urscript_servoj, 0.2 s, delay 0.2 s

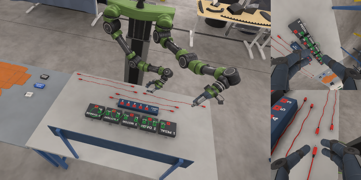R joints -69 40 66 -50 -107 -165, 375 213 95, 6 -72 -69, -93 -28 22, 23, tips 0 -21 145, 12 19 146, -12 20 146. L joints 35 89 32 61 -97 138, 727 502 470, 15 -41 -90, 80 -49 36, 26, tips 0 22 146, 12 -21 147, -12 -21 147. Torso joints 587. Base. Camera 1318 213 1203, -63 -7 -78, -22 97 8
servoj([-1.2009, 0.6977, 1.1592, -0.8695, -1.8722, -2.8758]) # right
rq_move(208) # right
set_thumb([0.000, -0.021, 0.145]) # right
set_index([0.012, 0.019, 0.146]) # right
set_middle([-0.012, 0.020, 0.146]) # right
servoj([0.6137, 1.5569, 0.5640, 1.0680, -1.6849, 2.4165]) # left
rq_move(203) # left
set_thumb([0.000, 0.022, 0.146]) # left
set_index([0.012, -0.021, 0.147]) # left
set_middle([-0.012, -0.021, 0.147]) # left
set_torso([0.587])
set_base([0.000, 0.000, 0.0000])

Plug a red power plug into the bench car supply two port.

servoj([-1.1967, 0.6959, 1.1616, -0.8679, -1.8709, -2.8777]) # right
set_middle([-0.012, 0.020, 0.147]) # right
servoj([0.6089, 1.5567, 0.5641, 1.0658, -1.6834, 2.4177]) # left
set_thumb([0.000, 0.022, 0.145]) # left
set_base([-0.007, 0.006, -0.0017])
